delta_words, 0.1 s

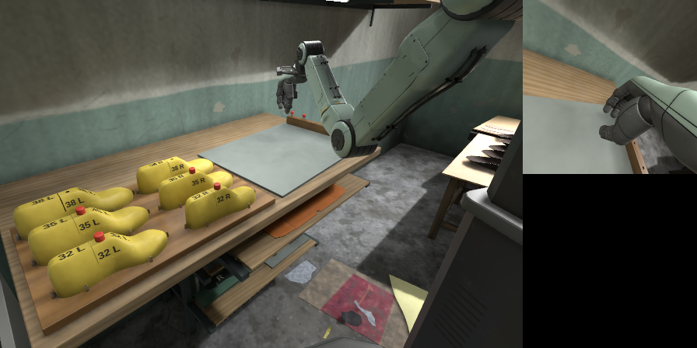R 101 302 1107, -3 99 12, -26 -13 96, 28, tips 20 32 149, 31 79 150, 8 79 150, -13 48 79. Base. Camera 444, 1 48 88, 100 -2 0

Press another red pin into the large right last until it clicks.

R right 39 down 1 away 51 tipaway 1 cw 3 close 1t500500500m500500500r500501500 B500500500
